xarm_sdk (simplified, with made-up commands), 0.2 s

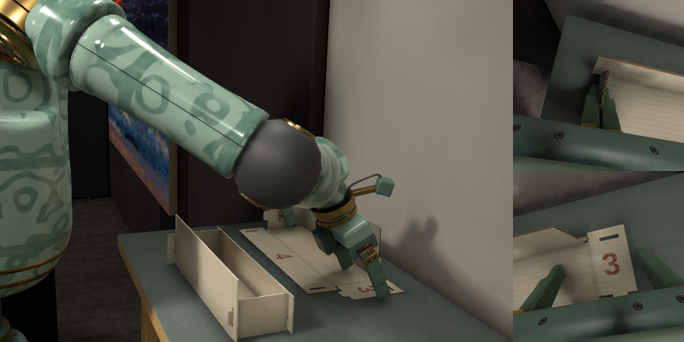R 526 -313 880, 46 -8 -88, -26 -96 -5, 100. L 609 -34 883, 44 -11 -89, -26 -96 -1, 1. Base. Camera -200 -958 1275, 60 77 -23, 79 -61 3
right.set_servo_cartesian([525.7, -313.4, 880.4, -177.0, -27.7, -16.5])
right.set_gripper_position(772)
left.set_servo_cartesian([609.5, -34.0, 883.1, -179.3, -27.2, -15.7])
left.set_gripper_position(10)
base.move(0.0, 0.0, 0.0)

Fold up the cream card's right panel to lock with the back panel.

right.set_servo_cartesian([527.9, -305.8, 875.1, -176.9, -27.3, -17.0])
left.set_servo_cartesian([609.6, -34.0, 883.0, -179.3, -27.3, -15.7])
left.set_gripper_position(3)
base.move(0.1, -0.1, 0.0)
